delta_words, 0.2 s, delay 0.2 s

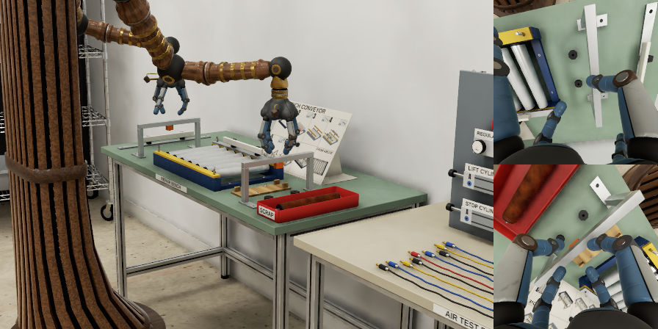R 116 585 2578, 0 100 0, -56 0 83, 64, tips 0 -42 179, 42 0 179, 0 42 179, -42 0 179. L -331 565 3221, -1 100 -1, -93 0 36, 60, tips 0 40 179, 146 0 158, 0 -40 178, -146 0 158. Base. Camera 1568, 0 24 97, 100 0 0

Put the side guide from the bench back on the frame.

R right 0 tipaway 0 open 1t500500500i500500500m501500500r500500499 L left 22 up 1 away 114 cw 16 open 1t500500500i500500500m500500500 B500500500
